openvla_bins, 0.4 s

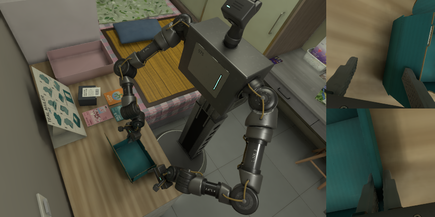R -211 195 1290, -36 65 67, -55 -73 41, 9. L -53 372 1121, -55 33 77, -42 -90 10, 69. Base. Camera 1227, 14 -56 -82

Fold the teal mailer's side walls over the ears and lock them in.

128 128 128 128 128 128 0 109 106 156 126 127 128 133 128 128 128
